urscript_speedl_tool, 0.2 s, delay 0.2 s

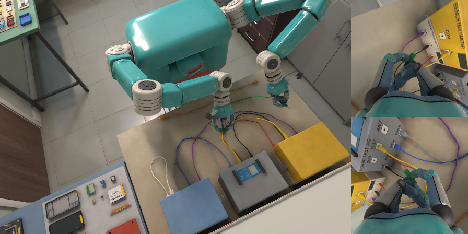R 90 887 377, 6 82 -57, -10 57 81, 0, tips 0 24 80, 12 0 121, 0 -5 97, -7 0 120. L 345 885 483, 40 82 -42, 57 -58 -59, 0, tips 0 -24 80, 10 0 121, 0 5 97, -9 0 121. Base. Camera 1021, -11 89 45, 99 13 0

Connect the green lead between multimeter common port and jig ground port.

speedl(in_tool([-0.100, -0.085, 0.113, -0.01, -0.26, -0.42]), a=5) # right
rq_move(255) # right
set_thumb([0.000, 0.000, 0.000]) # right
set_index([0.000, 0.000, 0.000]) # right
set_middle([0.000, 0.000, 0.000]) # right
set_ring([0.000, 0.000, 0.000]) # right
speedl(in_tool([-0.039, 0.083, 0.097, 0.02, -0.33, 0.45]), a=5) # left
rq_move(255) # left
set_thumb([0.000, 0.000, 0.000]) # left
set_index([0.000, 0.000, 0.000]) # left
set_middle([0.000, 0.000, 0.000]) # left
set_ring([0.000, 0.000, 0.000]) # left
set_base([0.000, 0.000, 0.00])
